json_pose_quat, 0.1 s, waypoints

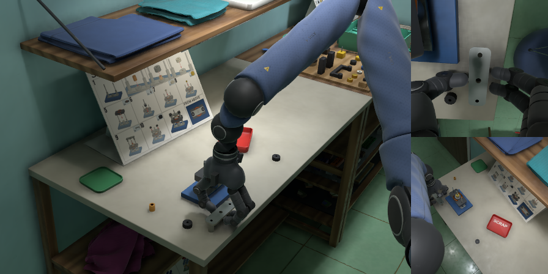R 476 -472 23, 1 1 -100, -79 61 0, 36, tips 0 -30 159, 15 28 161, -15 28 161. Base. Camera 592 629 904, -5 -86 -50, -100 4 3
{"arm": {"position": [0.476, -0.472, 0.023], "rotation": [0.004, -0.440, 0.898, 0.002], "gripper": 0.036, "thumb": [0.000, -0.030, 0.159], "index": [0.015, 0.028, 0.161], "middle": [-0.015, 0.028, 0.161]}, "base": [0.000, 0.000, 0.000]}

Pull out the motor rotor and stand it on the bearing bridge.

{"arm": {"position": [0.475, -0.472, 0.039], "rotation": [0.002, -0.436, 0.900, -0.003], "gripper": 0.037, "thumb": [0.000, -0.031, 0.157]}}
